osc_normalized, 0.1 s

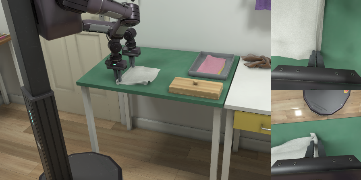R 375 65 18, 0 0 -100, -53 85 0, 11. L 547 172 18, 0 0 -100, -53 85 0, 2. Base. Camera -430 -1384 862, 47 74 -49, 82 -57 -7

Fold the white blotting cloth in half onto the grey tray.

[-0.002, -0.001, -0.011, 0.000, 0.000, 0.000, 0.89, -0.003, 0.002, -0.011, 0.000, 0.000, 0.000, 1.00, 0.000, 0.000, 0.000]
